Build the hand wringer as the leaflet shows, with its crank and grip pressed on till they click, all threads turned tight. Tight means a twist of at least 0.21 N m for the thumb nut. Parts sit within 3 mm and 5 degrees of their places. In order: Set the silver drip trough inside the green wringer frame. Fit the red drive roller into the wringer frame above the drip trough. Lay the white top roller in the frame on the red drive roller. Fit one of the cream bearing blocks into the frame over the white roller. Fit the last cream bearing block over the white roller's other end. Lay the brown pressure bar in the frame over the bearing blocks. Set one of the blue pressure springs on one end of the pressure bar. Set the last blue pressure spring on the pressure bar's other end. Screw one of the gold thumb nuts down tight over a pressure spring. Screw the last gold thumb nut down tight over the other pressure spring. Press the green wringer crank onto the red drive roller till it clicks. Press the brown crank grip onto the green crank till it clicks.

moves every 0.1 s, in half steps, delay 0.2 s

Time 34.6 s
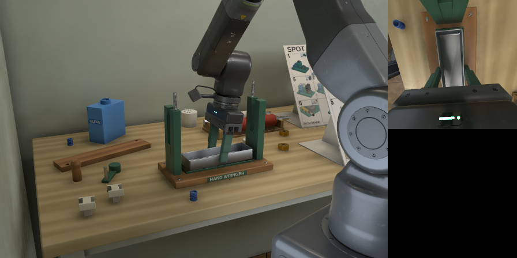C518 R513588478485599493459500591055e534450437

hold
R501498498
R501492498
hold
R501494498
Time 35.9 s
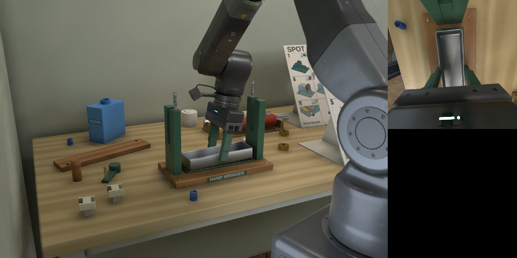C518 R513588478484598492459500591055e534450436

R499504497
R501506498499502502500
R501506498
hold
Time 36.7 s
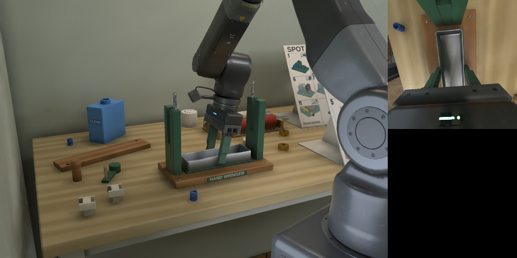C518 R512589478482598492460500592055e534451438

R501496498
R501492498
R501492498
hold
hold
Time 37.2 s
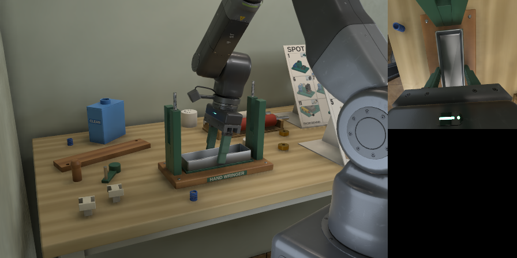C518 R512589478483598492460500592055e534450437

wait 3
R501480498
R501464498
R499468497499500502500
R499484497498500503500
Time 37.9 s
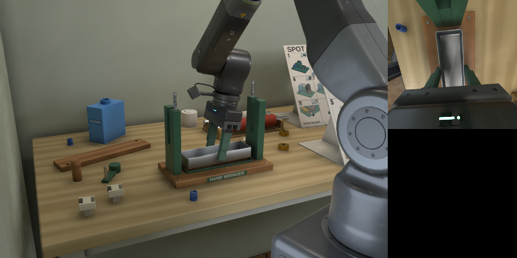C518 R512586478483598492460500592055e534449436

R498494499
hold
hold
hold
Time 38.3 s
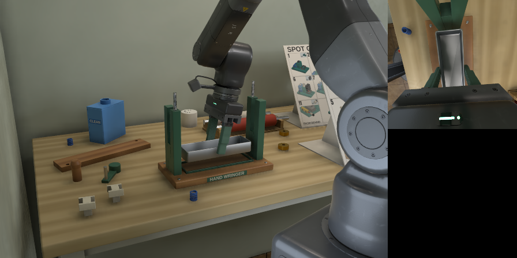C518 R512583478482598491460500592055e536447434

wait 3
R504514498
R504530498502500501500
R504528498
R503514499
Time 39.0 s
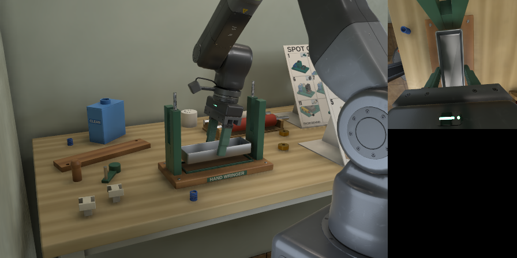C518 R512585478481598492460500592055e536448434

R501508498
R501506498
R501504498
hold
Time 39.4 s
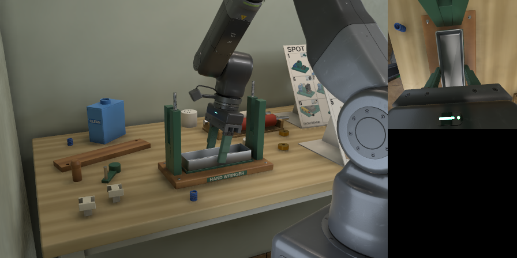C518 R512589478481598492460500592055e534450437

hold
hold
R501498498500500500513
hold
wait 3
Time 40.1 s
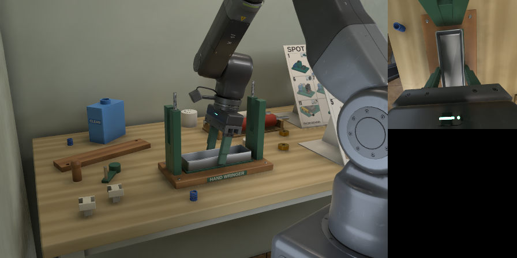C518 R512589478481598492460500592055e534450438

hold
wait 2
R506472501
R511446509501494498492
R508440526506474497500
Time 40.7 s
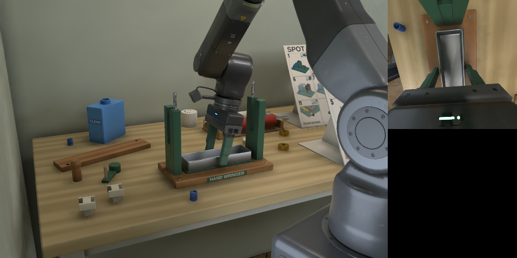C518 R512589478481598492460500592068e534450438

R501454547513450494500
R494470566517430491500
R491484576520418489500
R490488582522414490500
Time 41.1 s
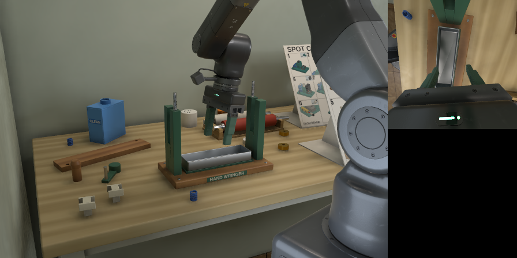C518 R513578484485599494443497582068e538446433

R488488581521412487500
R491488580521410487500
R492488578520410489500
R503488575520410486500
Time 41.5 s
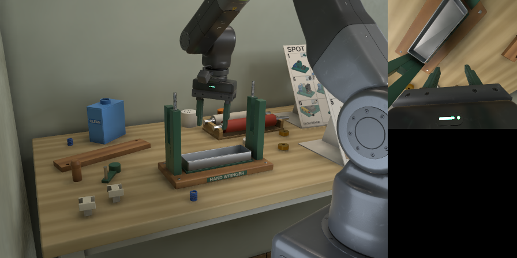C518 R511575501495600502405495531060e534450438

R515490571517410482500
R530492564515412478500
R546496556512412475500
R559496550510412471500
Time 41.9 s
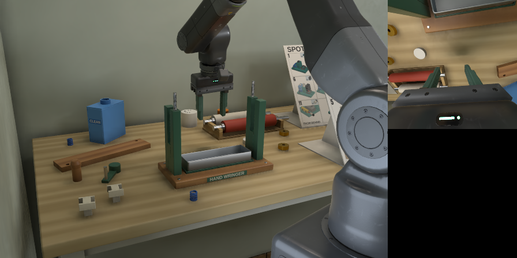C518 R512573520501599516410508456060e533454443

R568496546508412470500
R571496545509414468500
R569498544509414468500
R567498543509416468500
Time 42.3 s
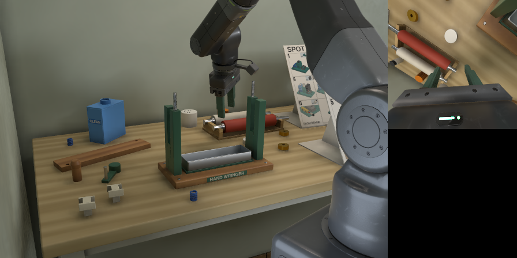C518 R524572530508597524452525416060e537456447

R564498541508422470500
R551506536508438474500
R536514530506456482500
R519516520503476490500
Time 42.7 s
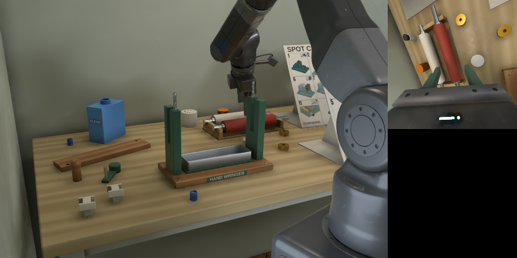C518 R540572541511592537522534409060e543457451

R507512508
R502506501
hold
R499498497
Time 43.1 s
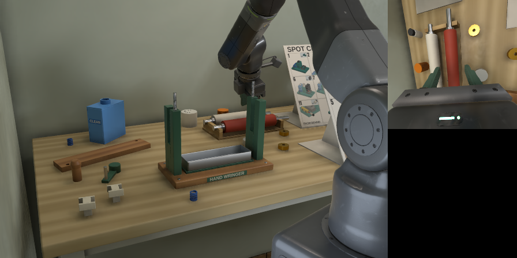C518 R543576545510591541538534414060e545460454

R499498497500500500500
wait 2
R500518507
R503536515
R503546518
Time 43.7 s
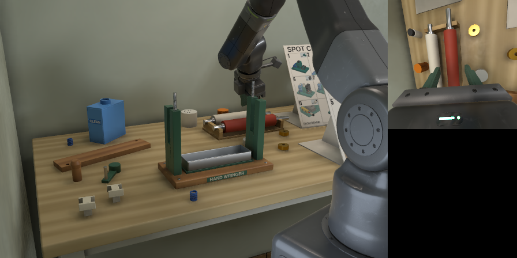C518 R543576545510591540538534414060e545460454

R504544516
R504540516
R504534514500500500460
R502520508500500500460
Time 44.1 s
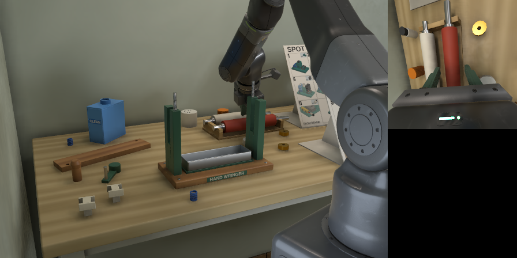C518 R544586549510591540538534414060e544467461

R501506503500500500460
R499498497502500501460
R499498497502500501490
R499498497500500500490
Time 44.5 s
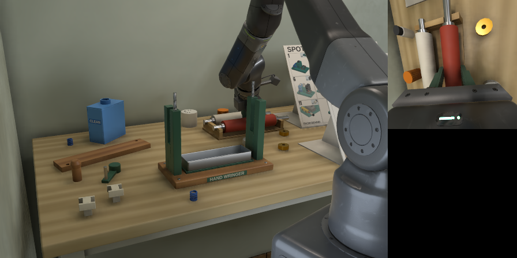C518 R545590551511591540538534414040e544471464

R499498497500500500490
hold
hold
hold
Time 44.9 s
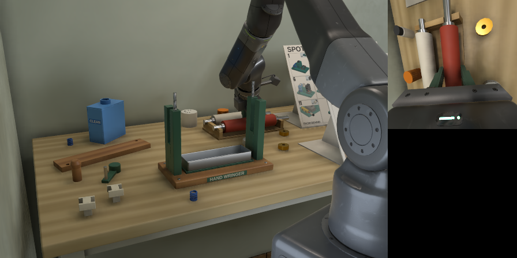C518 R545590551510591541538534414040e544471464

hold
R498472492
R494444483
R485420462
R476414445
R471416435
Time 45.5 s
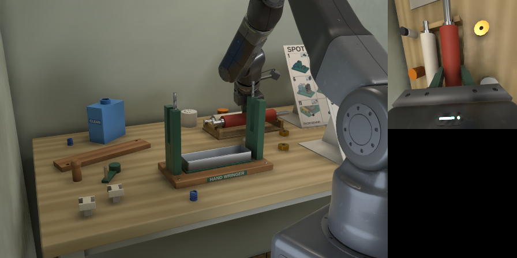C518 R544584549510591540538534414040e544467461

R469416429
R468416426
R468416424
R468416424
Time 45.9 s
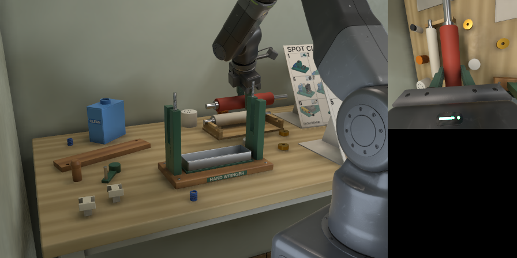C518 R538568537510591541538534414040e544453446

R467416425
R468416426
R467416425
R466420423
